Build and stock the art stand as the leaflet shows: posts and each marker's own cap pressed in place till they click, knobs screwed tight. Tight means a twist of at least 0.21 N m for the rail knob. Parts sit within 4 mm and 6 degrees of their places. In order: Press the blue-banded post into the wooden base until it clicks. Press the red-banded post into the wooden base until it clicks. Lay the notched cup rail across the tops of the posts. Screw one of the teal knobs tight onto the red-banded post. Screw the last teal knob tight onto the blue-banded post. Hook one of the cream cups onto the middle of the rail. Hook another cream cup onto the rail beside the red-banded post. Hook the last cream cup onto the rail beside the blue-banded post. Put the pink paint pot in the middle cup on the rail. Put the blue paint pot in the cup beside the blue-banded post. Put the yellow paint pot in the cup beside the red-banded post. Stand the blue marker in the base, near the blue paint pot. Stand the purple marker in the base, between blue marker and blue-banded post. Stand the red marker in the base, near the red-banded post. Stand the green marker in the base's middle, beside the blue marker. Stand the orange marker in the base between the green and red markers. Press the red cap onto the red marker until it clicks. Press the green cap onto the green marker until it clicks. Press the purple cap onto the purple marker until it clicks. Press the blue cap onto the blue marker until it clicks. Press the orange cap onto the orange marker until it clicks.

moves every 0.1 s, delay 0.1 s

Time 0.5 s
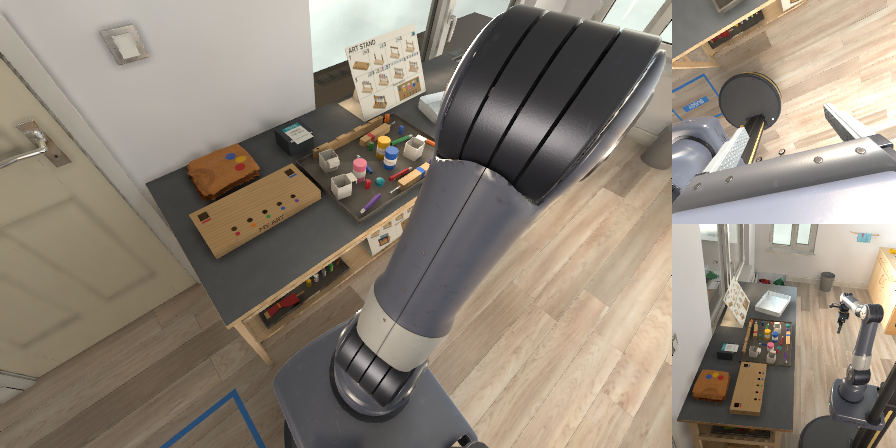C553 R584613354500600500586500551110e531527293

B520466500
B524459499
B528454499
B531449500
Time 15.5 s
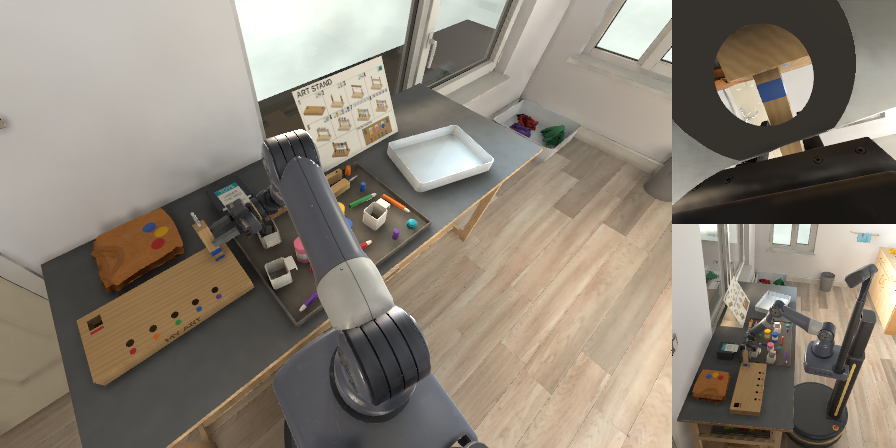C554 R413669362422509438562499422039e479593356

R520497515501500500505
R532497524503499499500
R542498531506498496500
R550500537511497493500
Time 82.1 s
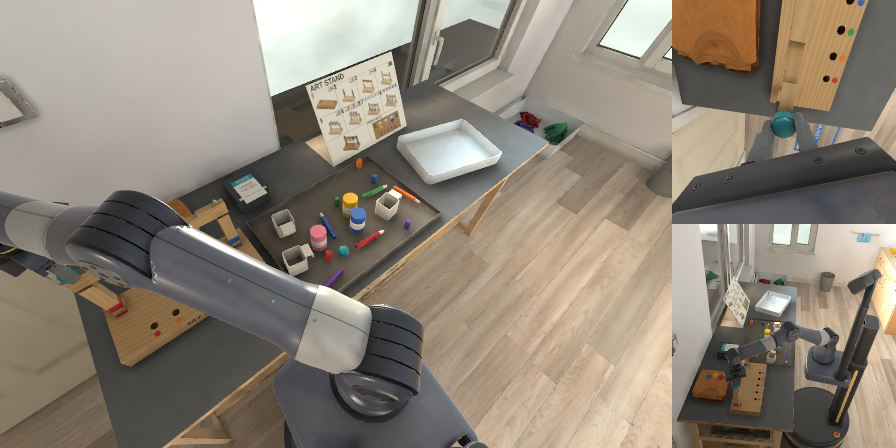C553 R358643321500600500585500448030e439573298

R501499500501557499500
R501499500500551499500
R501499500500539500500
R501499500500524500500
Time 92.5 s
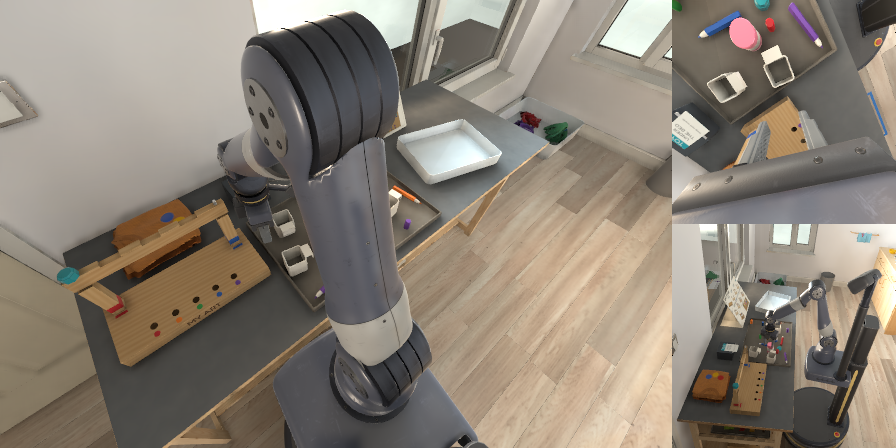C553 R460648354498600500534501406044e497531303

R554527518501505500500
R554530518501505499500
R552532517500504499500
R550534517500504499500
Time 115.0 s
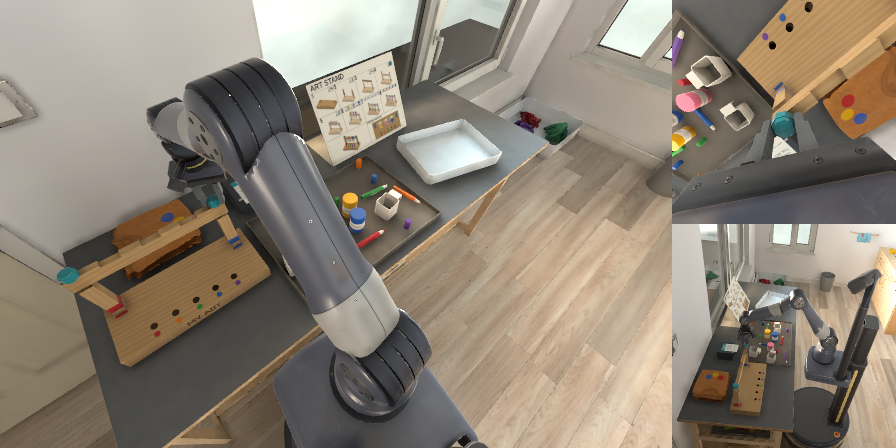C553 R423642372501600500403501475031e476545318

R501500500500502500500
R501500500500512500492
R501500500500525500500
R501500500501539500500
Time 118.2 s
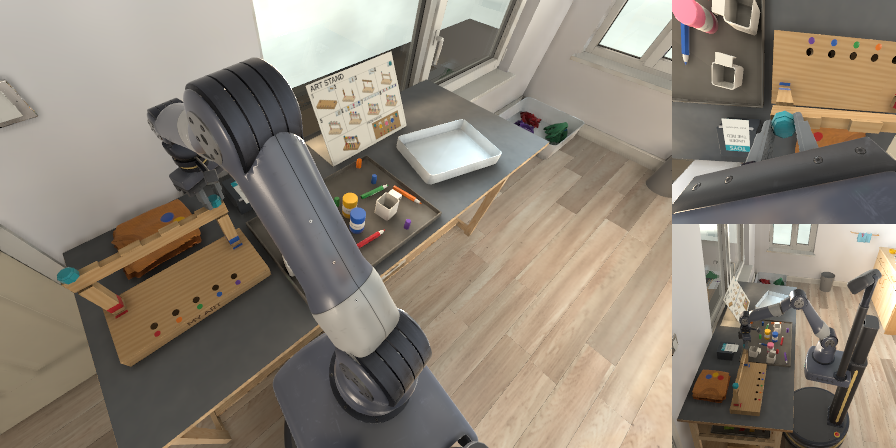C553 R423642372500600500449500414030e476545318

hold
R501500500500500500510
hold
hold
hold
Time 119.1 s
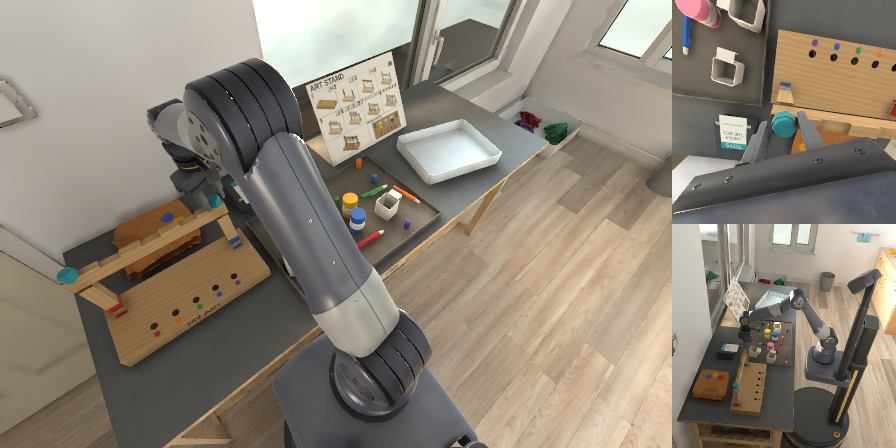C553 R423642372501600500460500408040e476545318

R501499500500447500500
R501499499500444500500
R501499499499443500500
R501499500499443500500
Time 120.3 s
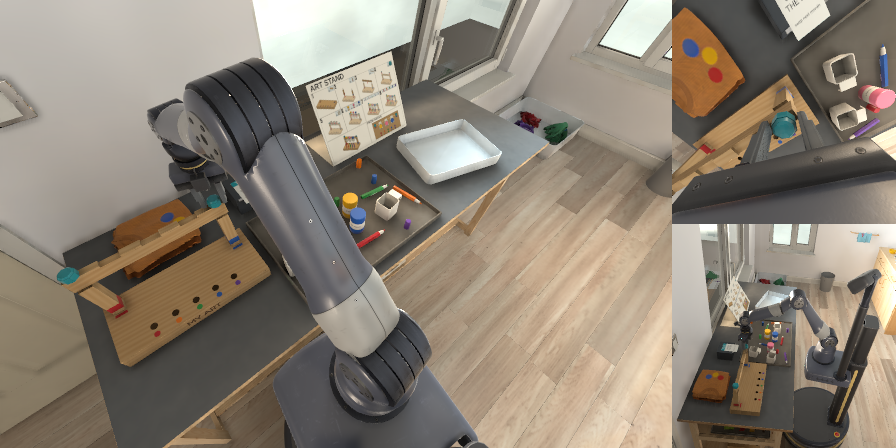C553 R423642372500600500590500544040e476545318

R501499499500444500500
R501499500500444500500
R501499500500444500500
R501500500500443500500
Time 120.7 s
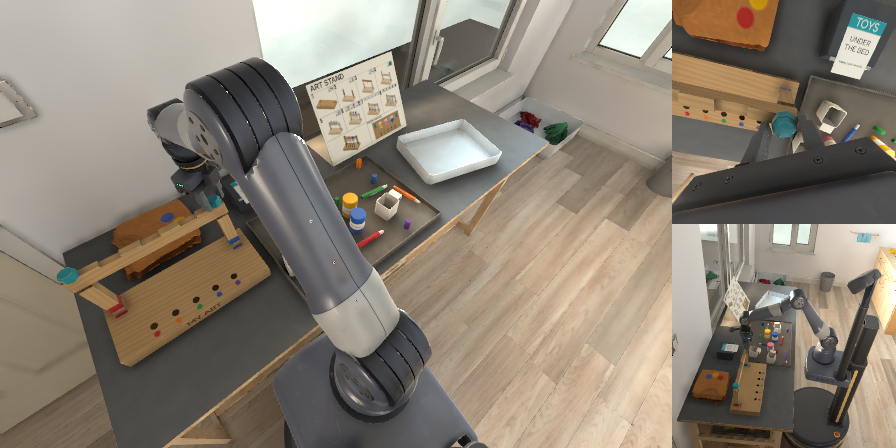C553 R423642372500600500527500596040e476545318

R501499500500444500500
R501499500500444500500
R502499499500444500500
R501499499500443500500
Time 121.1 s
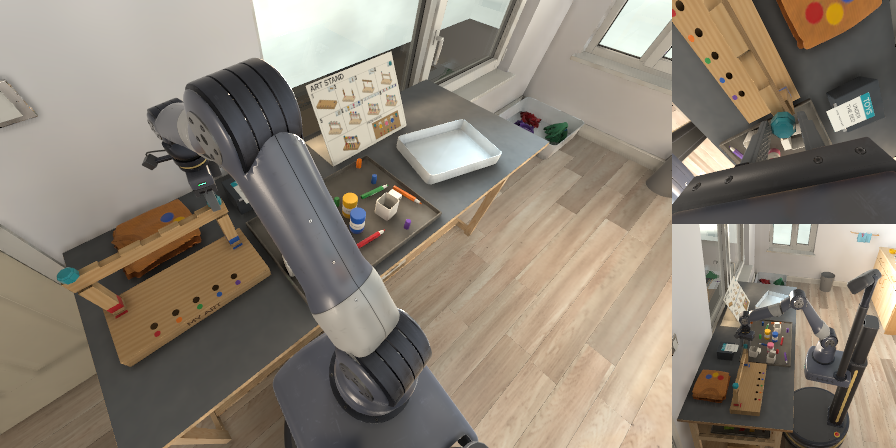C553 R423642373500600500446500584040e476545318

R501499500500443500500
R501500500500443500500
R501499499500450500500
R501499499500462500500
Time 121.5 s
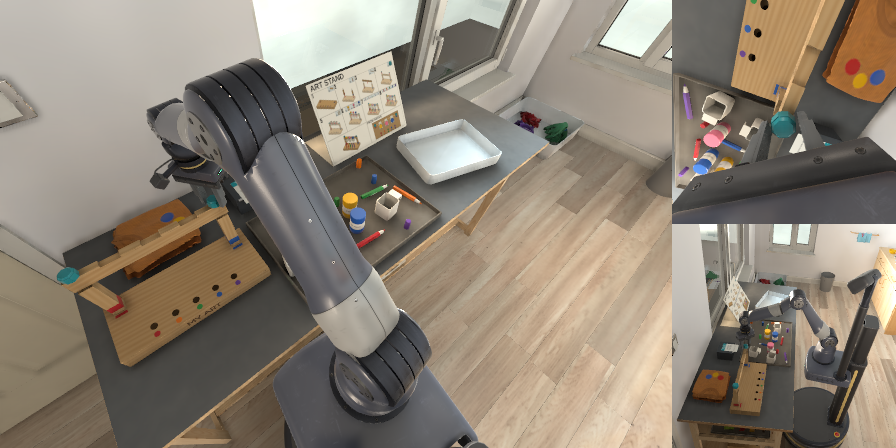C553 R423642373501600500401501514040e476546318

R501499500500475501484
R501499500500489501500
hold
hold
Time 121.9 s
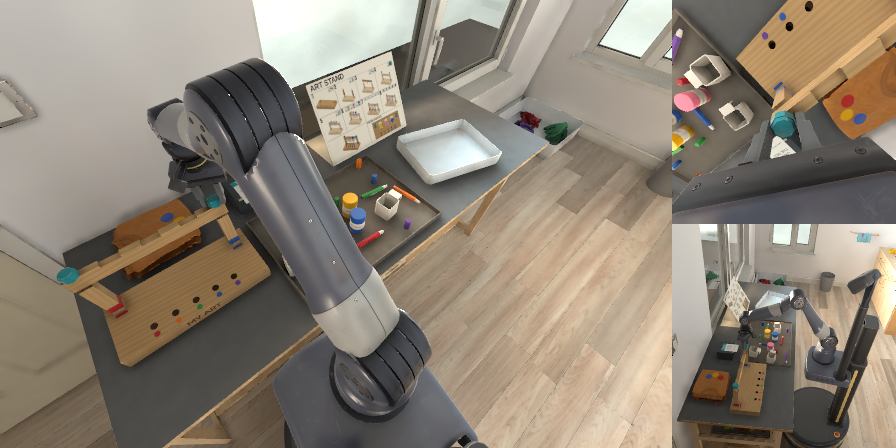C554 R423642372500600500403500475031e476545318

hold
R501499499500500500492
R501499499500507500500
R501499499500518500500
R501499499500532500500
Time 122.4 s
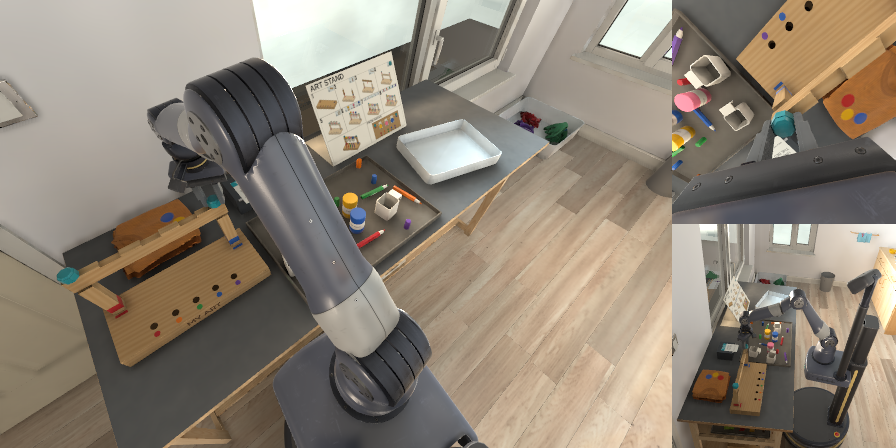C554 R423642372500600500402500479030e476545318

R501499499500545500500
R501499499500554500500
R501499499500557500500
R501499499500556500500
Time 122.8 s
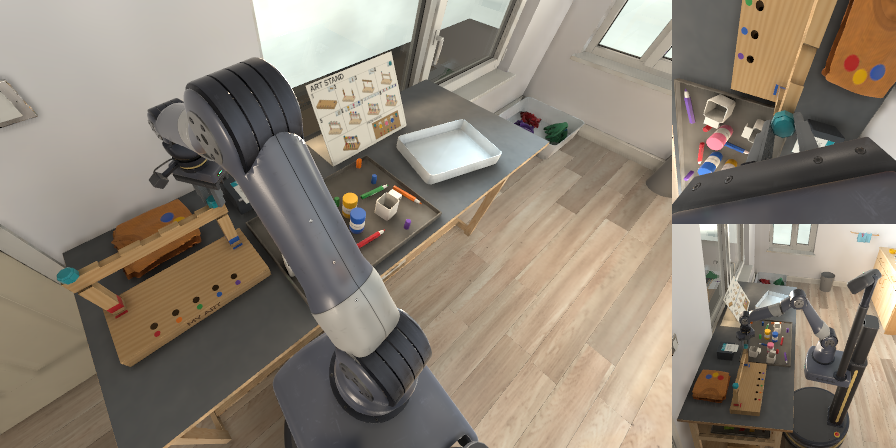C554 R423642372500600500408500540030e476545318

R500499499500556500500
R500499499500556500500
R500499499500557500500
R500499500500556500500
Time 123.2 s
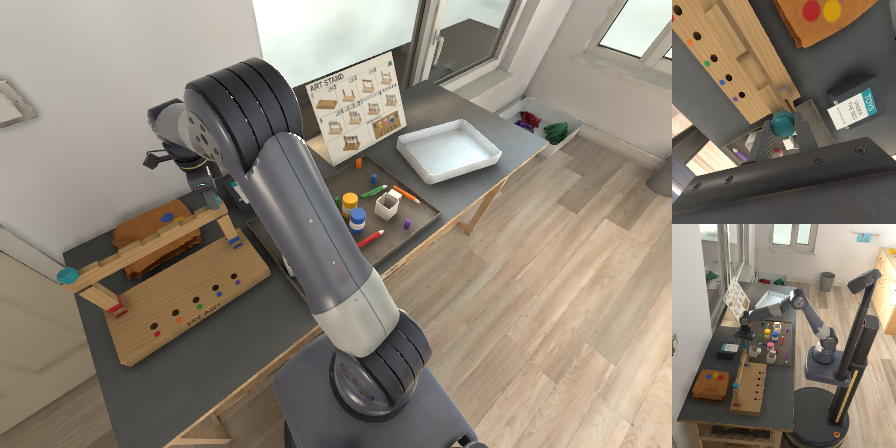C554 R423642372500600500469500595030e476545318

R500500500500557500500
R500500500500556500500
R500500500500557500500
R500500500500557500500
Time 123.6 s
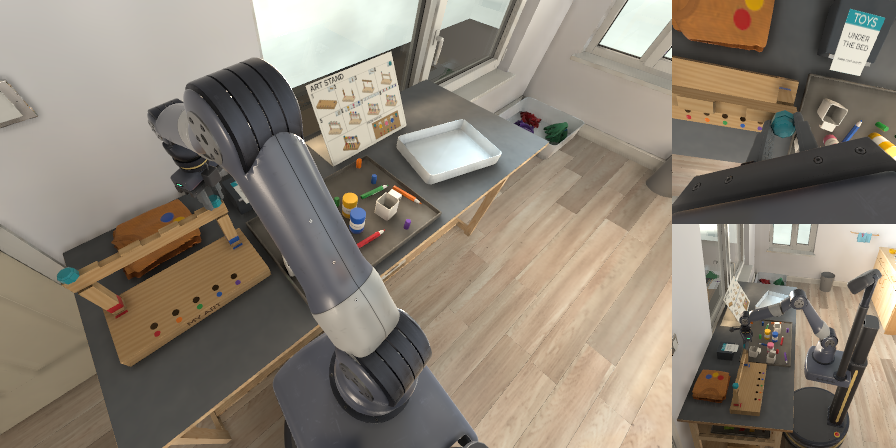C553 R423642372500600500550500587030e476545318

R500500500500557500500
R501500500500556500500
R501500500500556500500
R501500500500556500500
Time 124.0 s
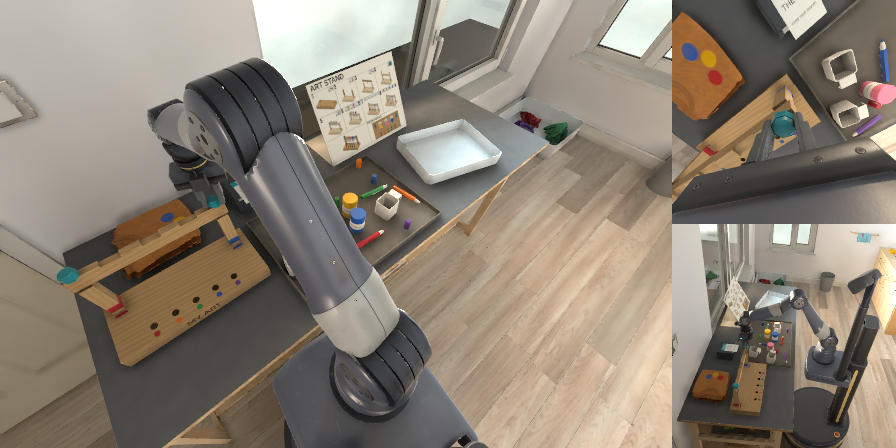C553 R423642372500600500598500520030e476545318

R501500500500556500500
R501500500500557500500
R501500500500556500500
R501500500500556500500
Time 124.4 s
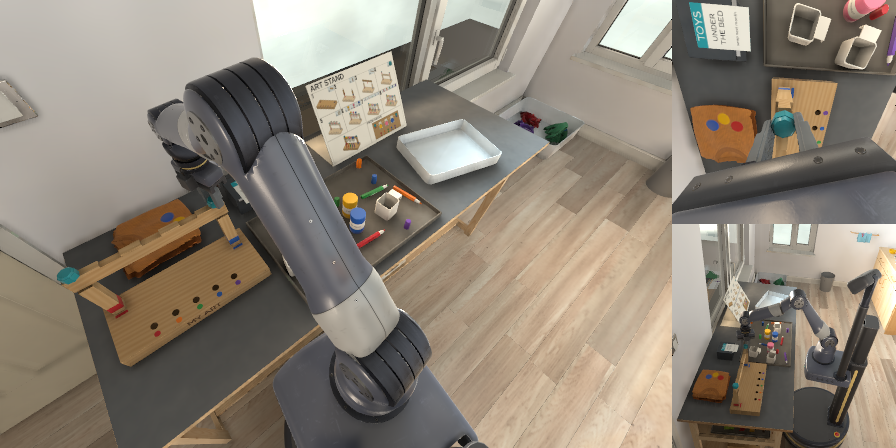C553 R423642372500600500580500440030e476545318

R501500500500557500500
R501500500500557500500
R501500500500557500500
R501500500500551500500
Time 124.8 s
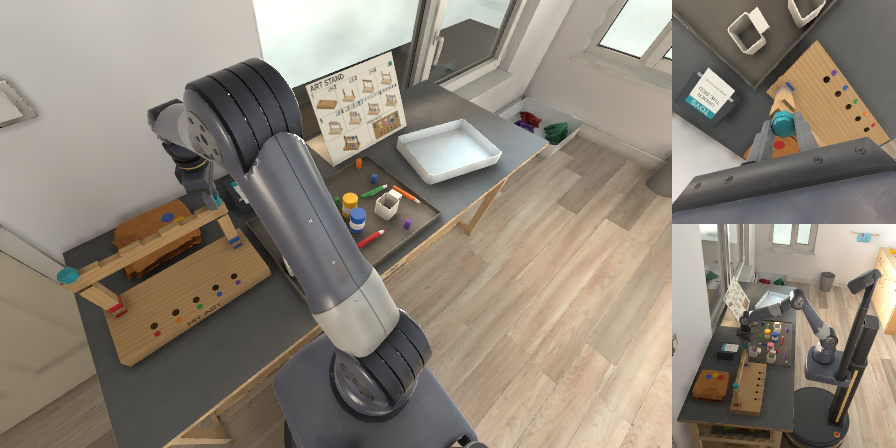C553 R423642372500600500509500400030e476545318

R501500500500538500500
R501500499500524500500
R501499499500511500500
hold
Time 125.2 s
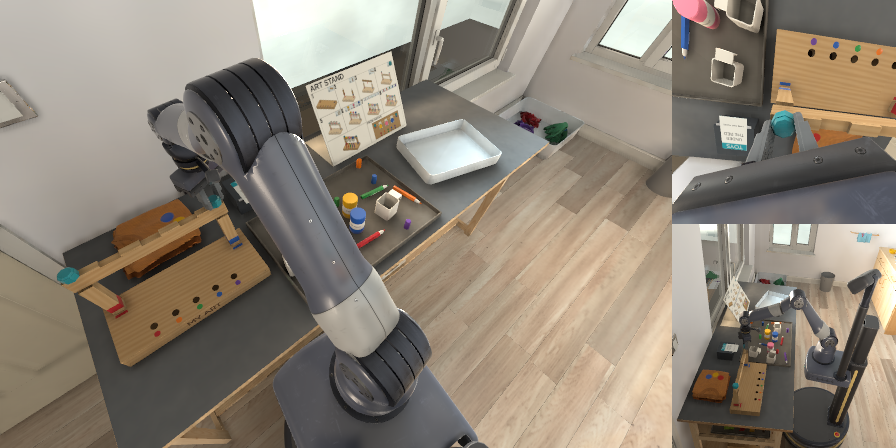C553 R423642372500600500452500413030e476545318

hold
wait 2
R501499500500500500510
hold
hold
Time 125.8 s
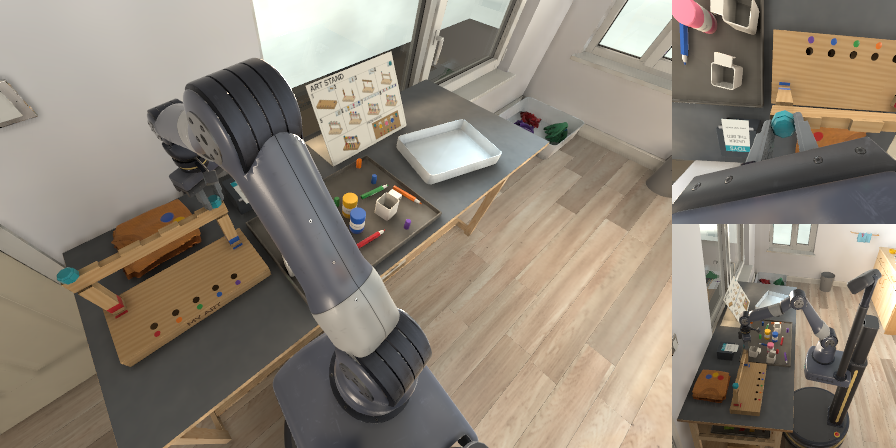C554 R423642372500600500449500414030e476545318

hold
R501500499500494500500
R501500499500482500500
R502499499500468500500
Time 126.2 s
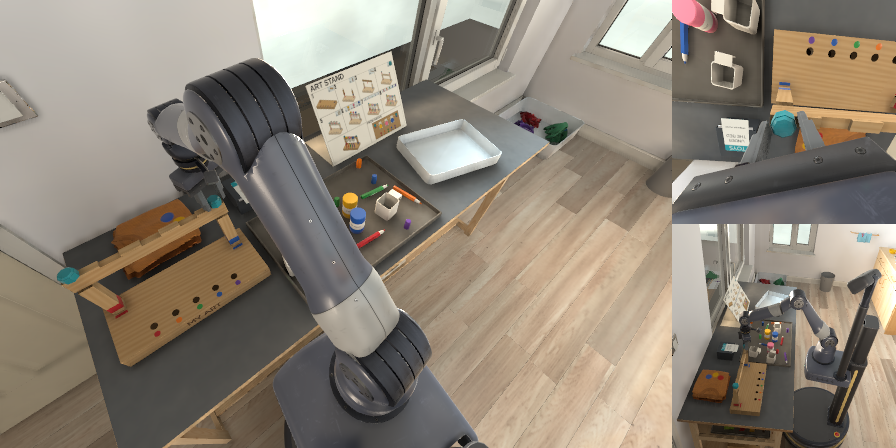C553 R423643372500600500452500412040e476546318

R502499500500454500500
R501499500500446500500
R501499500500444500500
R501499499500442500500
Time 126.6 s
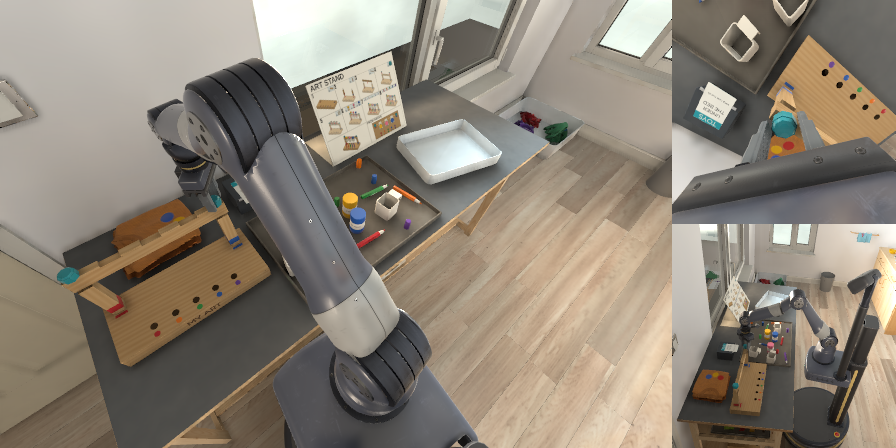C553 R423643372501600500513500401040e476545318

R501499499499443500500
R501499500499443500500
R501500500500443500500
R501499499500443501500
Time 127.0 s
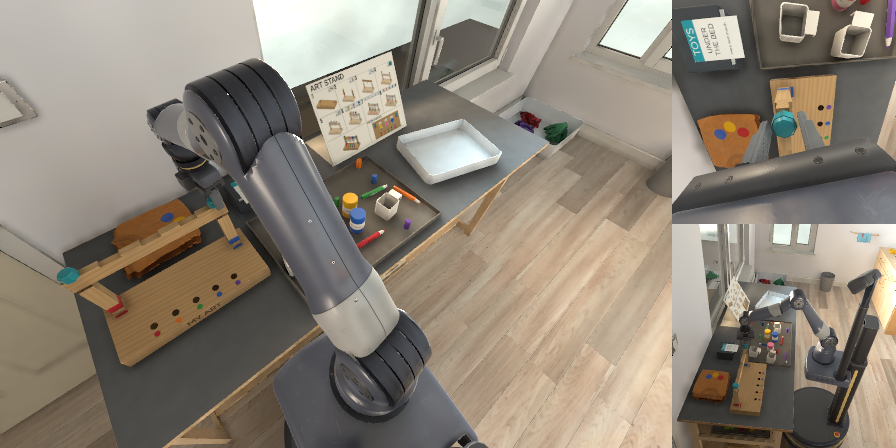C553 R423642372501600500584499445040e476546318

R501499499500442500500
R502499500500443500500
R501500500500444500500
R501499500500444500500
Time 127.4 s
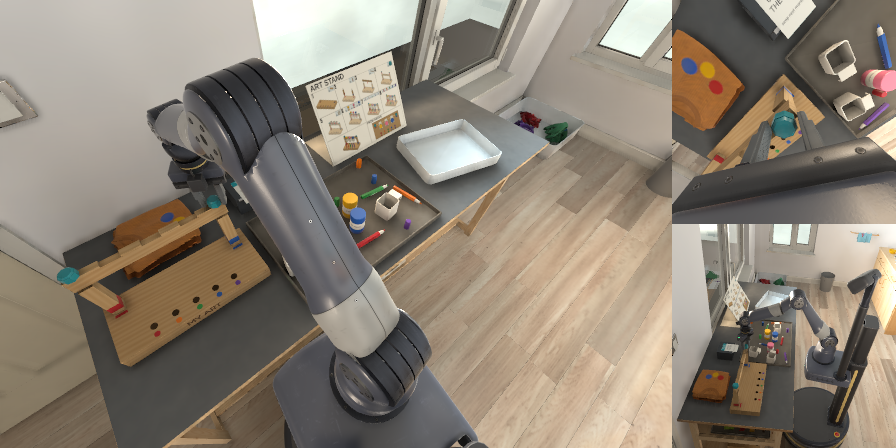C553 R423643372501600500596499528040e476545318

R501499499500443500500
R501499499500442500500
R501499500500442500500
R501499500500443500500
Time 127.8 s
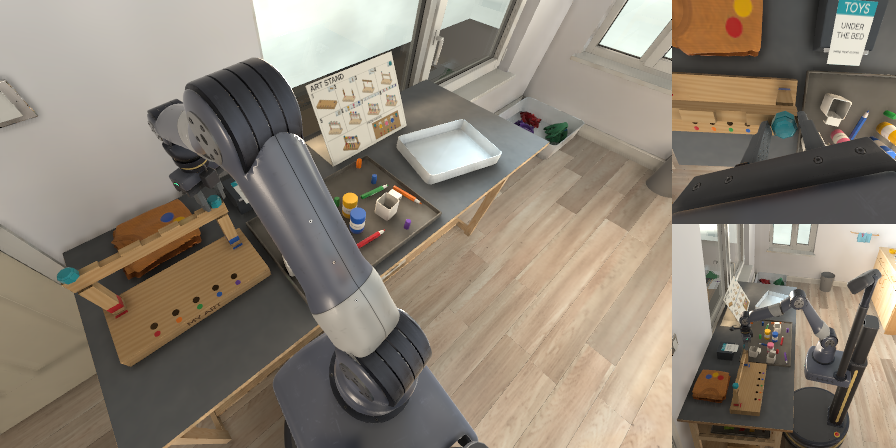C553 R423642372500600500543500590040e476545318

R501500499500444500500
R501500499500443500500
R501499500500443500500
R501499500500449500500
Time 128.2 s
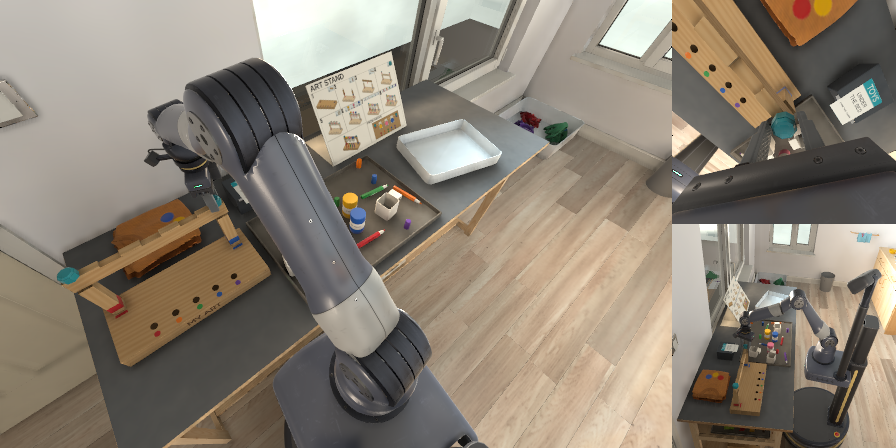C553 R423643372500600500460500591040e476545318

R502499500500461500500
R501499499500475500484
R501499499500489500500
hold
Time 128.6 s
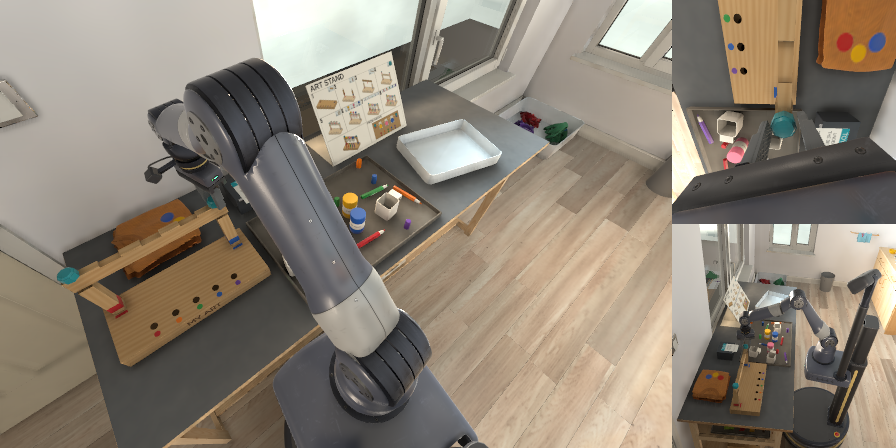C553 R423643372500600500415500553037e476545318

hold
R501499500500506500500
R501499500500517500492
R501499500500531500500
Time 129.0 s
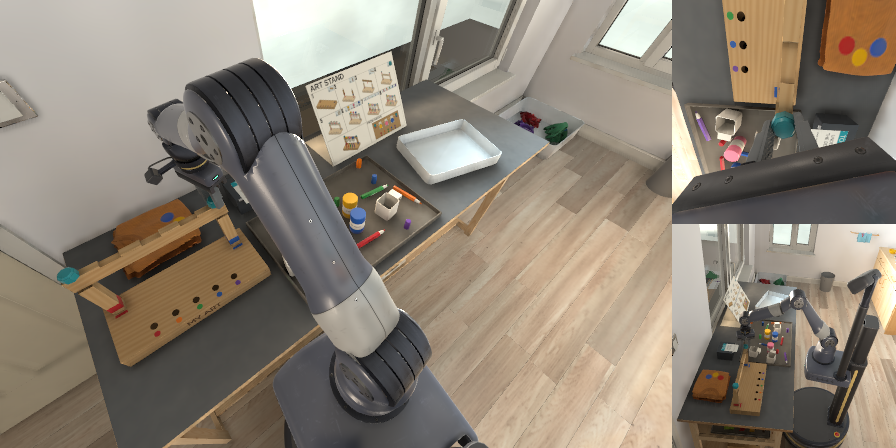C553 R423643372501600500415501553030e476545318

R501499500500544500500
R501499500500550500500
R501499500500552500500
R501499500500554500500
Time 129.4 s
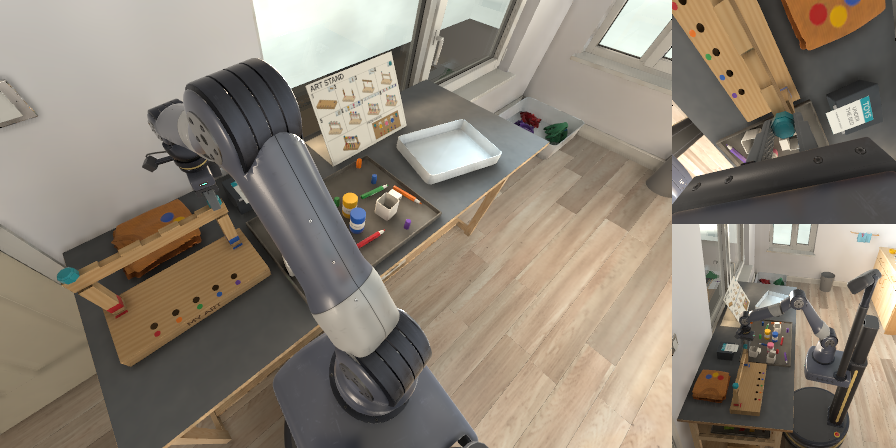C553 R423643372500600500460500591030e476545318

R501499500500554500500
R501499500500554500500
R501499500500554500500
R501499499500554500500
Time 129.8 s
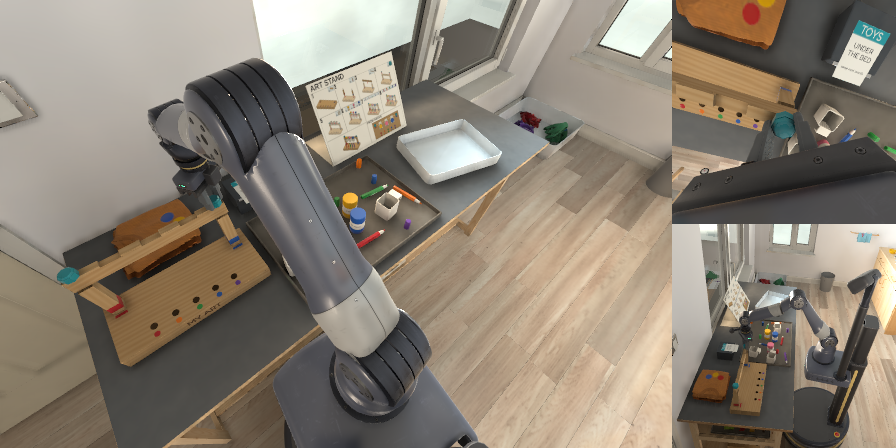C553 R423643372500600500538500592030e476546318

R501499499500554500500
R501499499500554499500
R501499499500554499500
R501499499500553500500
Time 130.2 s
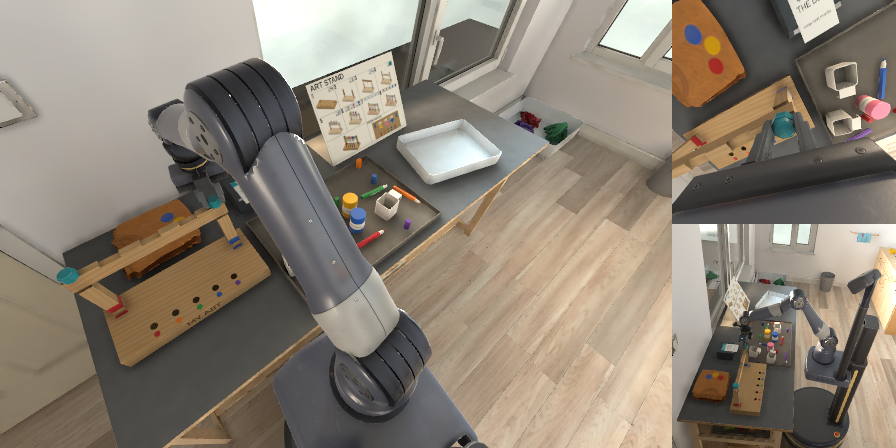C554 R423643372500600500593500536030e476545318

R501499499500553500500
R501499499500555500500
R501499499500555500500
R501499499500554500500
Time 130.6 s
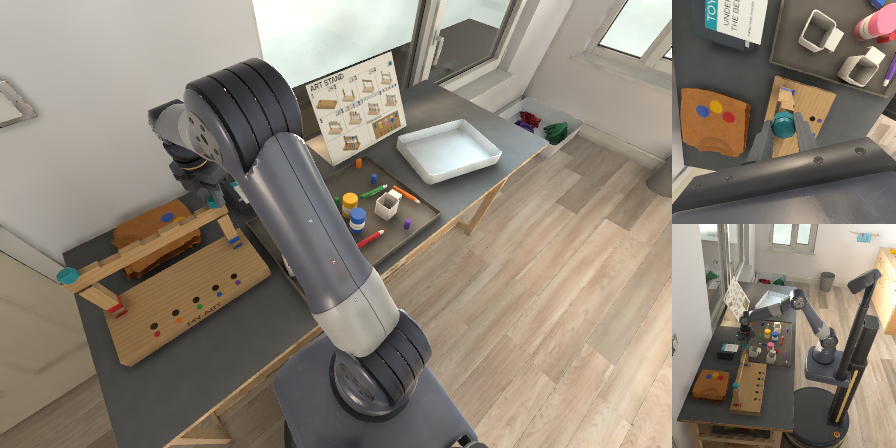C554 R423643372500600500591500458030e476545318

R501499499500554500500
R500499499500548500500
R500499499500537500500
R500499500500527500500
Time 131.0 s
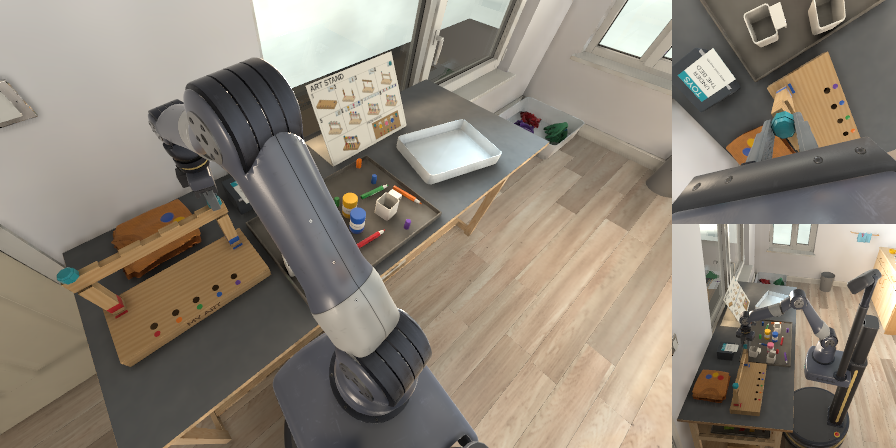C554 R423643372500600500535500406030e476545318

R500499500500520500500
R500499500500517500500
R500499500500517500500
R500499500500513500500
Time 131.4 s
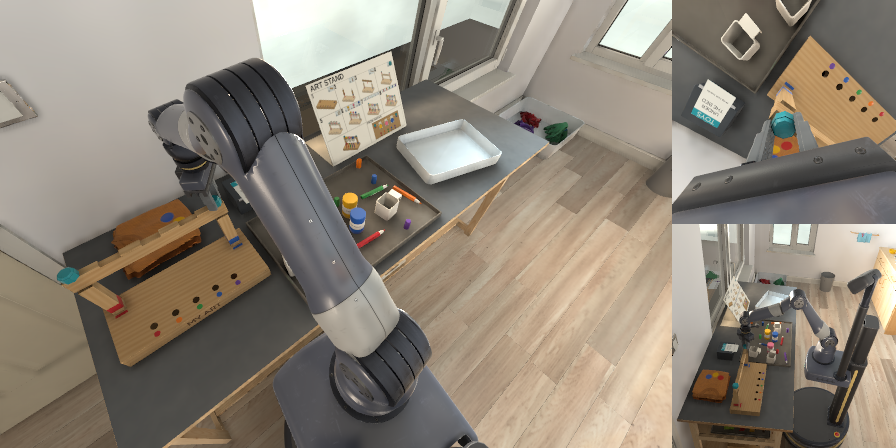C553 R423643372500600500503500400030e476545318

R500499500500507500500
hold
hold
R500499500500501500510
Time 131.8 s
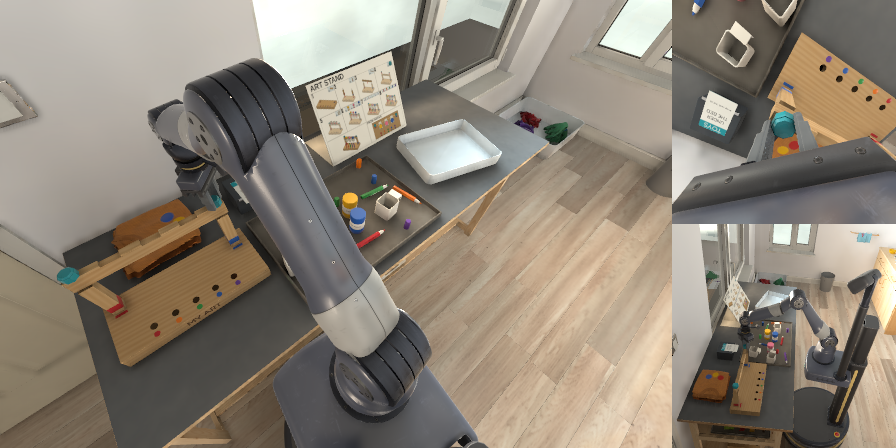C553 R423643372501600500491500400030e476546318

hold
hold
hold
R502498499
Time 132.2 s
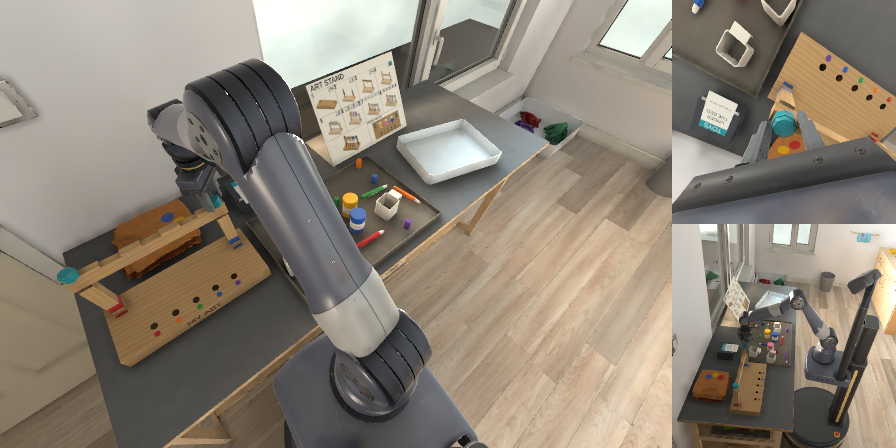C553 R423643372501600500490500400040e476546318

R502490499
R502482499500499500500
R504478499
R509480497500499500531
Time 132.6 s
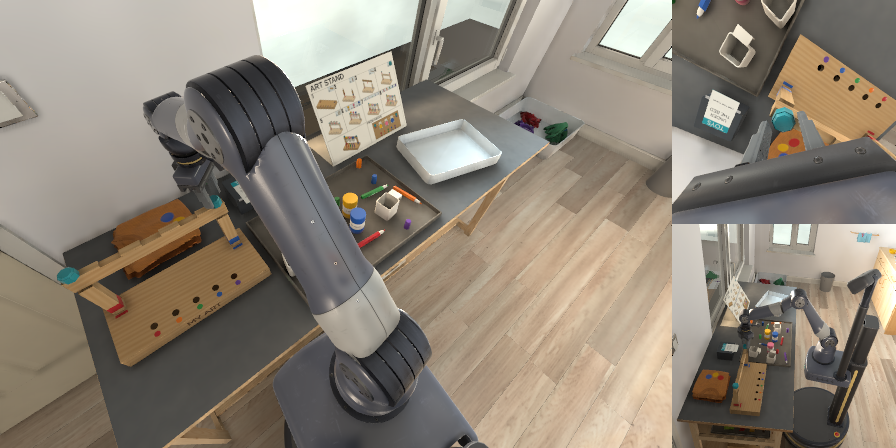C553 R423638372501600500491500400040e477544317

R517490494500497500500
R524502492501495501500
R533515490501492501500
R540525487500488500500
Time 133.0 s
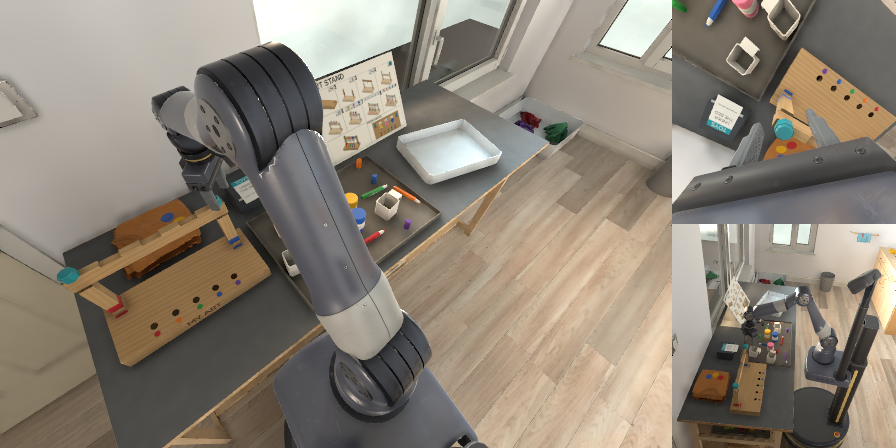C553 R431636370500600501497501400067e482540314

R544533485500484500500
R544537485500483500500
R544540485500483500500
R542541486500483500500
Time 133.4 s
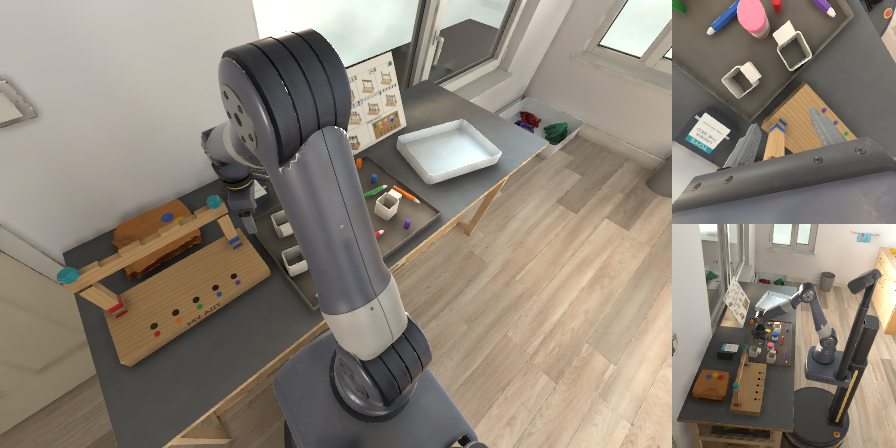C553 R449651364500600501520501402071e489536312

R539540487500484500500
R535538488500486499500
R528533490500490499500
R521527493500494499500
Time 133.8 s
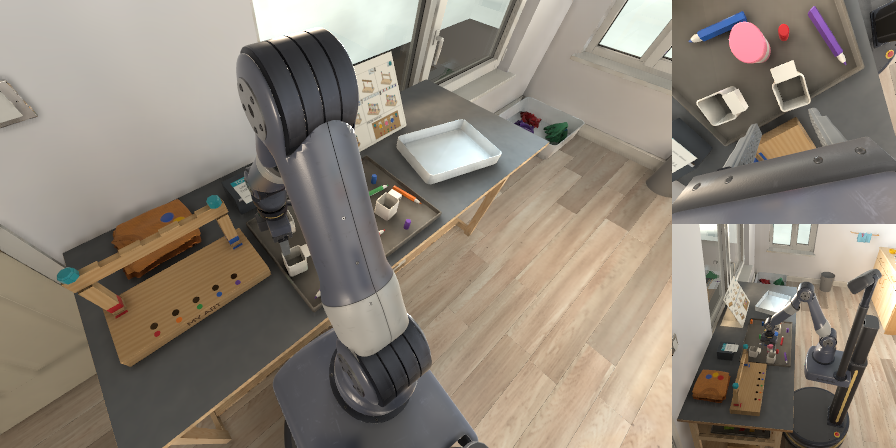C553 R465668358500600500541500409071e491538317

R514520495
R509514497500499500500
R504507498
hold
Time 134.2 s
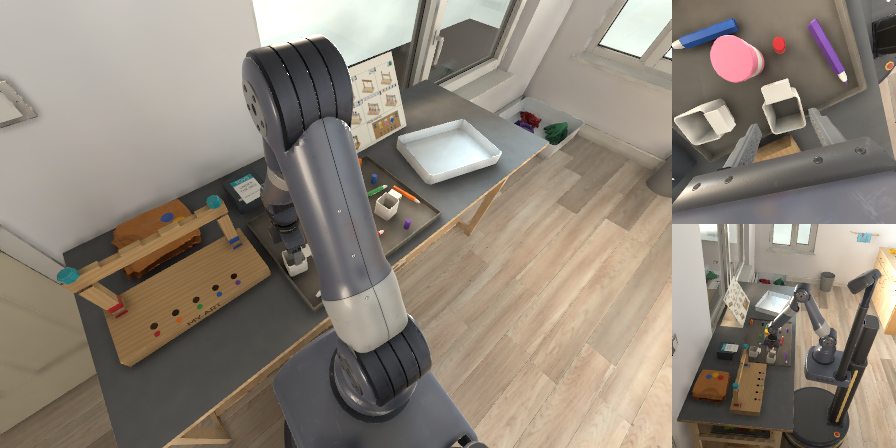C553 R470676356500600500545500411071e490541322

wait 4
R500500500
hold
R500500500
hold
hold
R501506499
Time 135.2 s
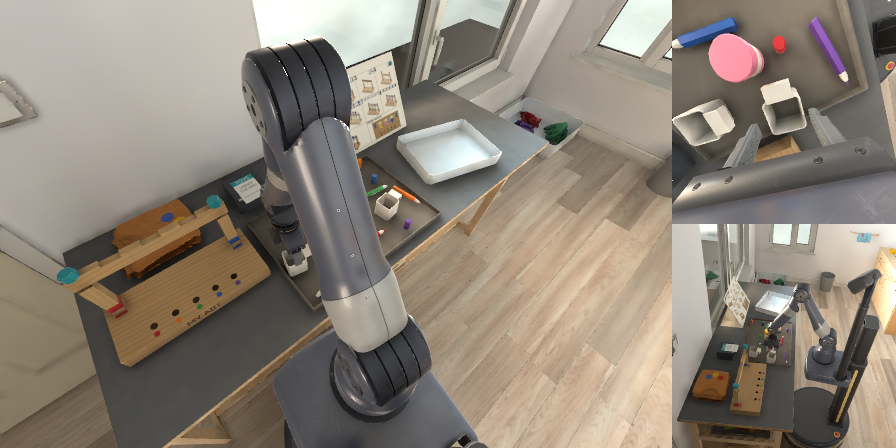C553 R470676356500600500545500411071e489542323

R501513499
R501519499
R501521500
R501518500
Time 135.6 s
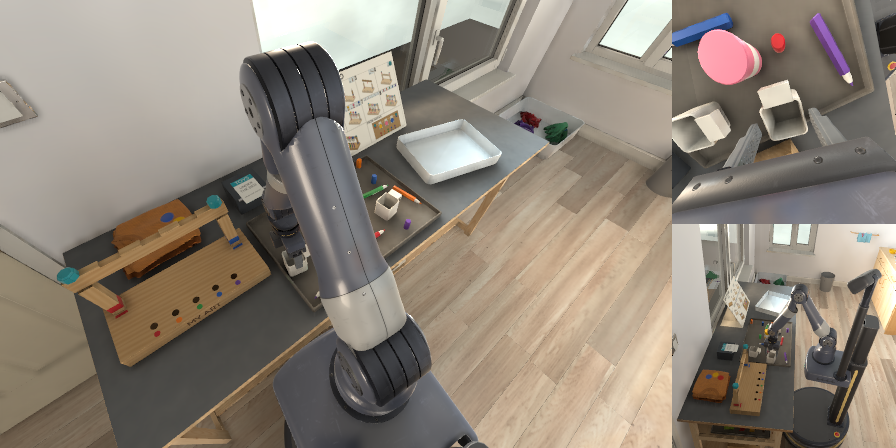C553 R470681356500600500545500411071e487545326

R501513500
R500506499
R500502499
hold
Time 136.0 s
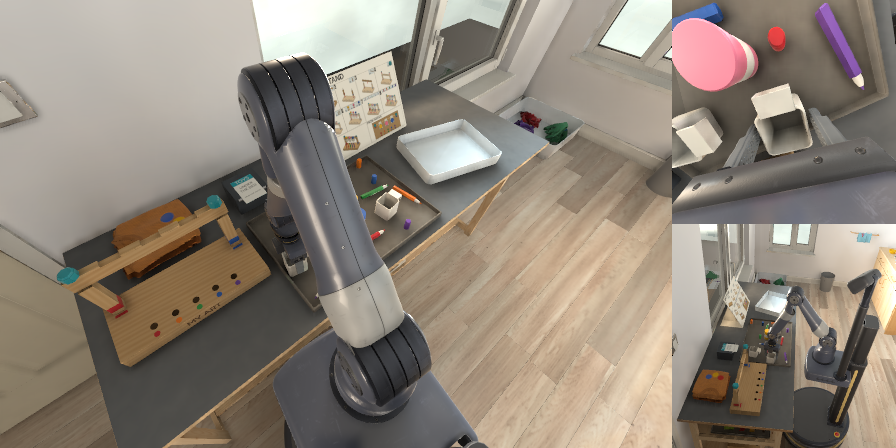C554 R470687356500600500545500411071e485549330

R501499500500500500481
R501499500
hold
hold
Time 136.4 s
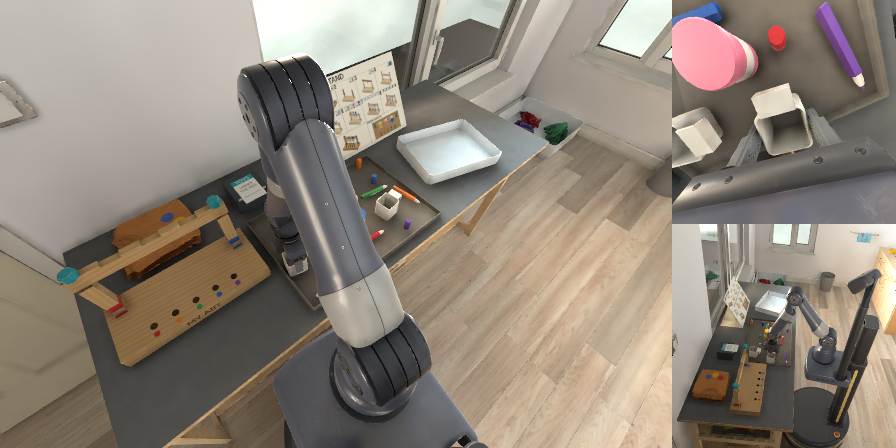C553 R470687356500600500545500411060e485549330

hold
hold
R501500499500500500493
R501500499500500500504
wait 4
R500490500
R499479499500499500500
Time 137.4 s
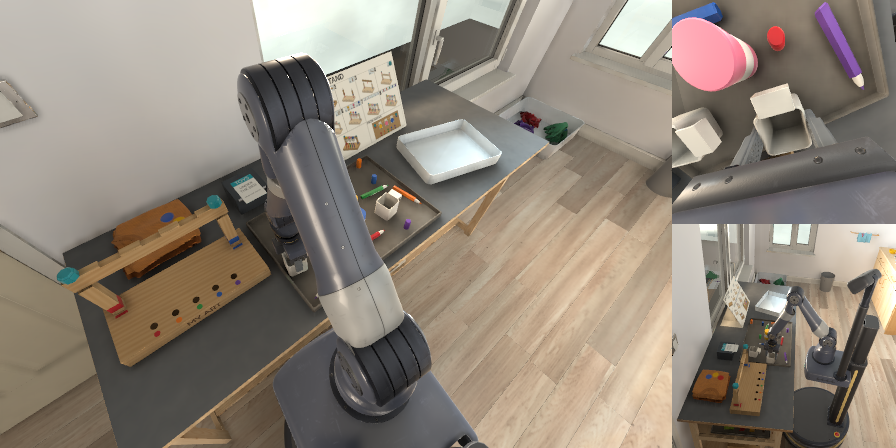C553 R470687356500600500545500411058e485549330

R491467496500495500500
R481460492500489500500
R468457487500477500500
R459458483500465500500
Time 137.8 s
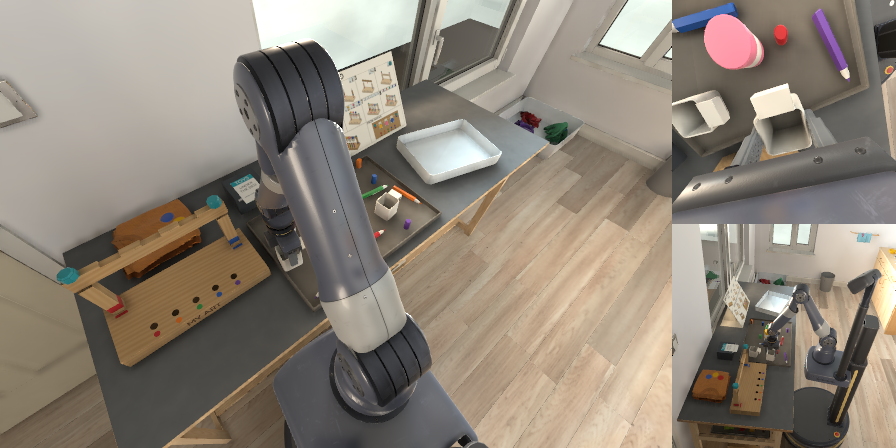C554 R466675354500600500552500415058e488541320

R452460481500458500500
R449463480499455500500
R447467480499454500500
R446470481499454500500
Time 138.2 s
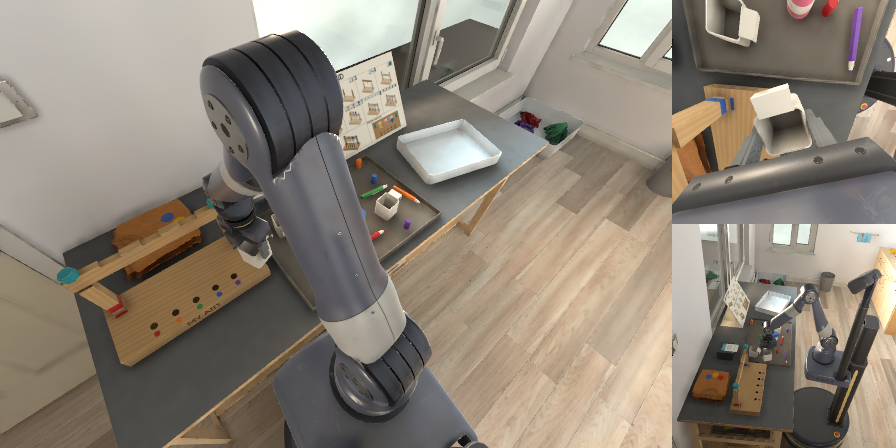C553 R446657347501600501591500458058e486535307

R443471482499454500500
R442474483499455500500
R444480486499459501500
R446485489499464501500
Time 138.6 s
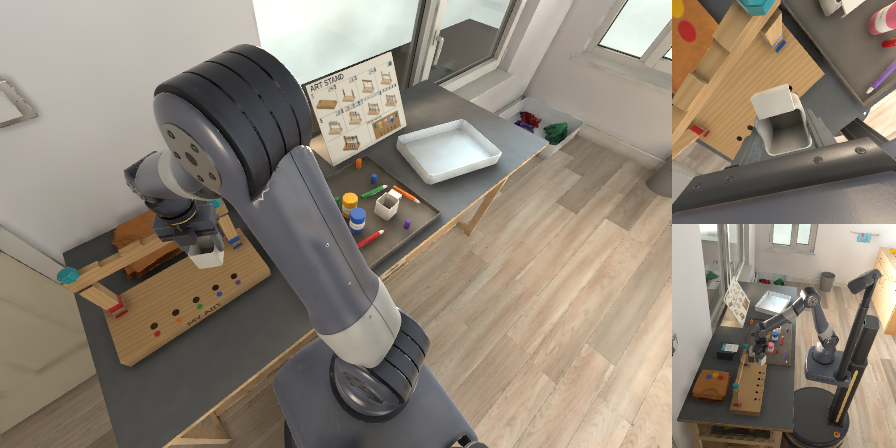C553 R421645339501600500597499525058e479536301

R453493494500474501500
R464500500500485501500
R477504504
R487506506500498500500
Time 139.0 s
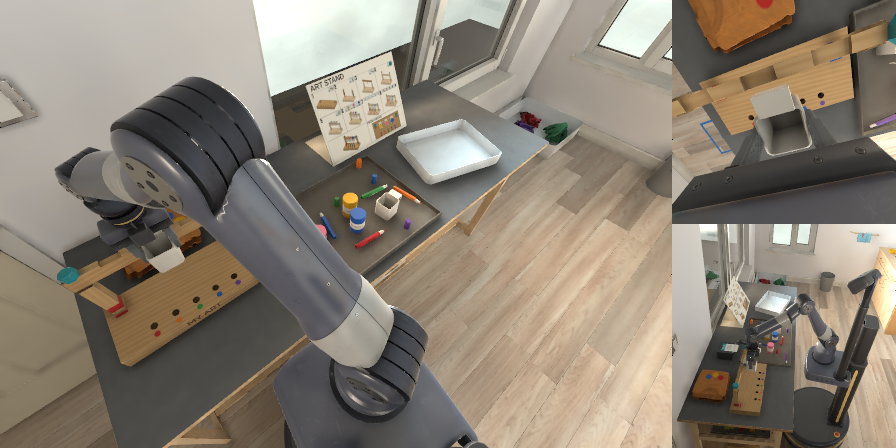C553 R401642336501600500579499561058e468543302

R495504504
hold
hold
hold
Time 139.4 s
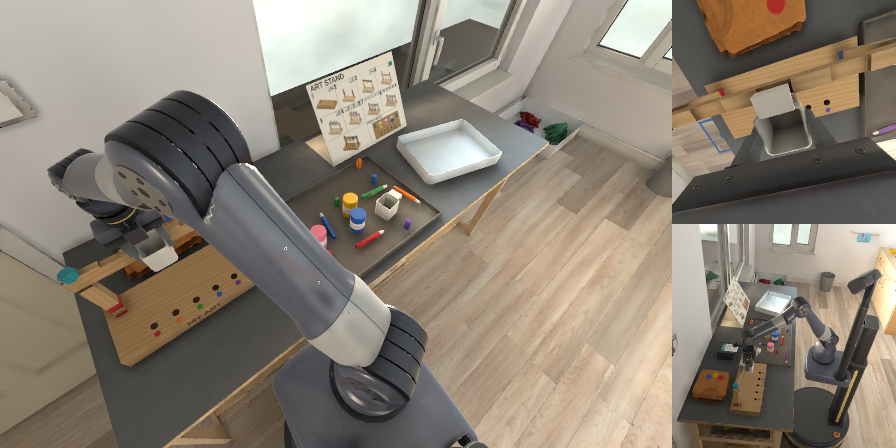C553 R397644338501600500578499562058e464546304

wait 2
R503499499
hold
R502498500
hold
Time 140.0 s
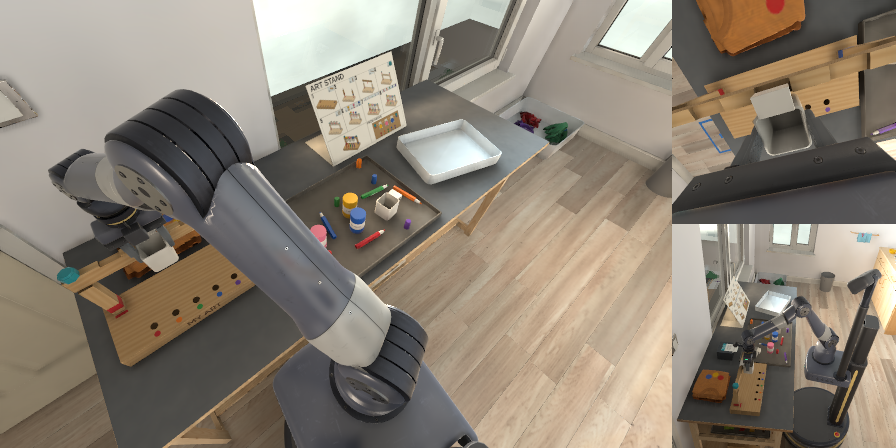C553 R398644338501600500578499562058e465546303

R501499500
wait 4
R501499501
R500500503500500501500
R499502504
